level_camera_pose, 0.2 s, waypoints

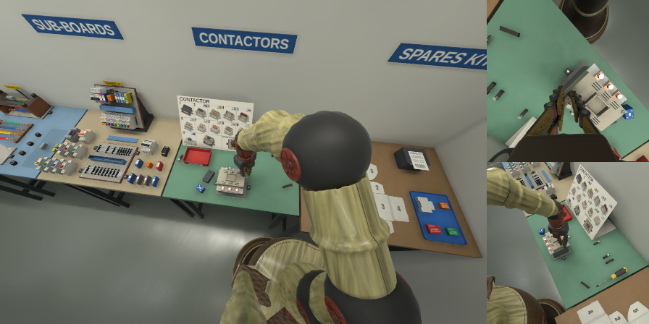R 8 802 371, 0 100 0, -77 0 -63, 15. Camera 933, 0 88 47, 100 0 0
R502700343500600500423500437015

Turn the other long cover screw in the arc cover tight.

R502701343500600500425500434022
